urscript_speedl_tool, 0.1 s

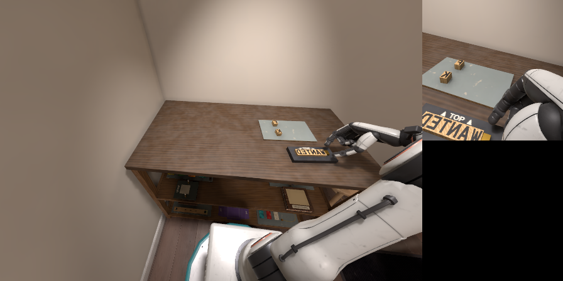R 551 482 418, -48 88 3, 3 -2 100, 24, tips 21 35 176, 22 98 178, 9 62 106, -14 57 94, -30 55 84. Base. Camera 546, 0 72 70, 100 0 0

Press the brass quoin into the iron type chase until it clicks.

speedl(in_tool([0.049, -0.058, -0.133, 0.04, 0.00, 0.03]), a=5)
rq_move(210)
set_thumb([0.000, 0.000, 0.000])
set_index([0.000, 0.000, 0.000])
set_middle([0.000, 0.000, 0.000])
set_ring([0.000, 0.000, 0.000])
set_little([0.000, 0.000, 0.000])
set_base([0.000, 0.000, 0.00])
